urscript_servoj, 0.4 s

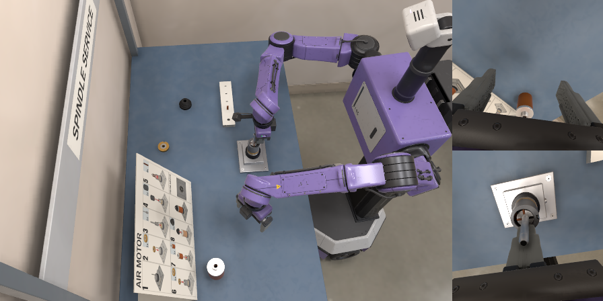R joints 83 26 106 98 -48 -129 -56, 477 -49 131, 0 0 -100, -12 -99 0, 2. L joints 145 13 13 82 3 -79 66, 570 246 194, 0 0 -100, -52 85 0, 94. Torso joints 725. Base. Camera 722 618 1354, -8 -46 -88, -98 18 0
servoj([1.4500, 0.4559, 1.8418, 1.7155, -0.8337, -2.2572, -0.9758]) # right
rq_move(250) # right
servoj([2.5373, 0.2215, 0.2351, 1.4275, 0.0470, -1.3772, 1.1531]) # left
rq_move(0) # left
set_torso([0.725])
set_base([0.000, 0.000, 0.0000])

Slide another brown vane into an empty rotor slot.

servoj([1.4328, 0.4574, 1.8393, 1.7191, -0.8593, -2.2437, -0.9852]) # right
rq_move(255) # right
servoj([2.5385, 0.2217, 0.2351, 1.4274, 0.0474, -1.3778, 1.1533]) # left
set_base([0.000, 0.000, -0.0001])
